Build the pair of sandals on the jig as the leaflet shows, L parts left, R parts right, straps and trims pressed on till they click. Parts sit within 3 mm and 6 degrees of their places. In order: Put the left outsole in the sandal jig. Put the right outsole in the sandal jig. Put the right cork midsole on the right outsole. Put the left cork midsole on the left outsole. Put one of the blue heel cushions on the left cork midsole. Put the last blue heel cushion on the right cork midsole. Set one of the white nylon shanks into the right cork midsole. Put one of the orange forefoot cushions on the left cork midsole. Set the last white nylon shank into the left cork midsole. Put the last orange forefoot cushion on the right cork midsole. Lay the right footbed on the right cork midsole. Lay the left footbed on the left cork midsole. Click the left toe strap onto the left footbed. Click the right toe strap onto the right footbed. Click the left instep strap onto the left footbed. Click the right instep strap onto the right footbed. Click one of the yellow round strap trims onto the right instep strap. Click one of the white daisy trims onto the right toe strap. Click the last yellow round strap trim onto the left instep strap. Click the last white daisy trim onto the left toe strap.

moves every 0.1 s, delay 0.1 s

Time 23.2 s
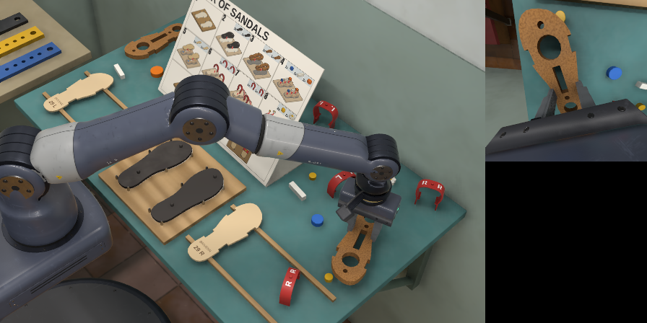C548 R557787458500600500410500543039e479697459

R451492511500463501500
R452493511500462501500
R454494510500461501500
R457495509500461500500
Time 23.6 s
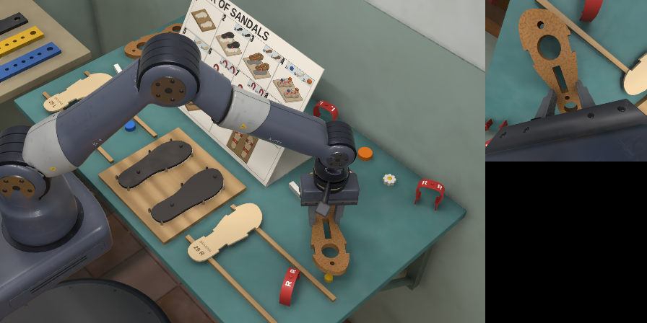C548 R537784463500600500401500489039e467678462

R457496509500461500500
R457496509500461501500
R458497509499461501500
R460497509500461500500
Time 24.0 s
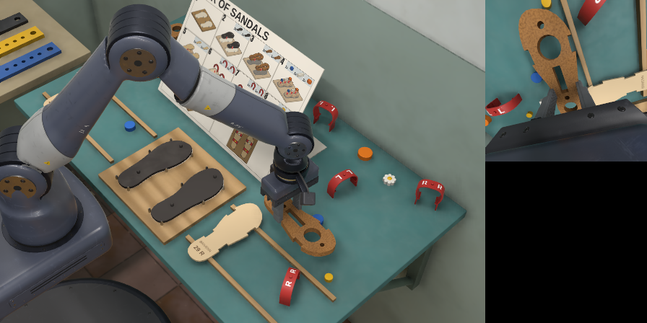C548 R518782467500600500423500436039e456667464

R458497509500460500500
R457498510500461500500
R456499510500461501500
R457499509500462501500
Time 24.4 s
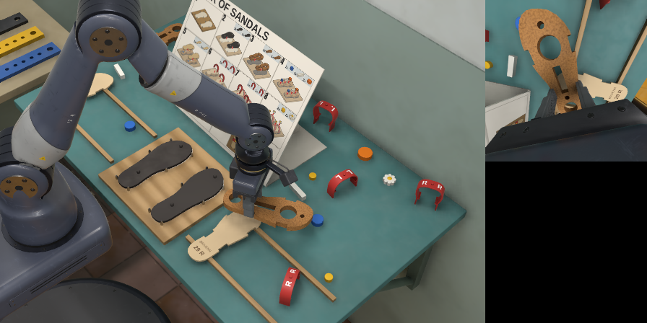C548 R498781472501600499479500402039e443657466

R454500510500461500500
R452501511500462500500
R447503512500462500500
R445506513500463500500
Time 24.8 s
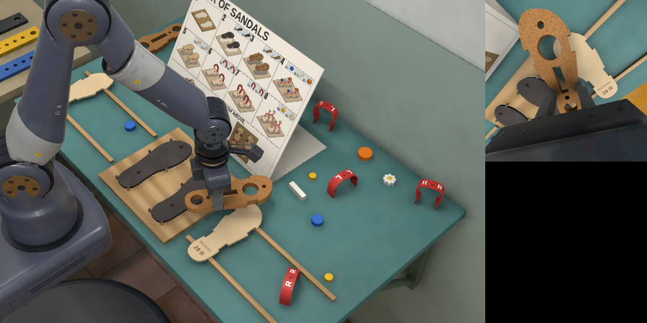C548 R480781476501600500530499405039e434653468

R456509510500472500500
R476510505500486501500
R492508501500495501500
R498503500
